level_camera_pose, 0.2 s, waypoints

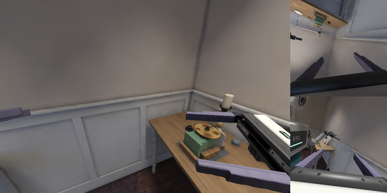R 119 167 183, -97 7 24, 23 -13 97, 128. L -416 167 283, 70 7 72, -68 39 62, 128. Base. Head 7 21. Camera 584, 0 36 93, 100 0 0
R530542296403507524523487597128 L396542321570507572432539562128 B500500500 E500500

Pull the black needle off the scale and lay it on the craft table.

R530542296403507523522487597128 L396542321570507571432539562128 B600500500
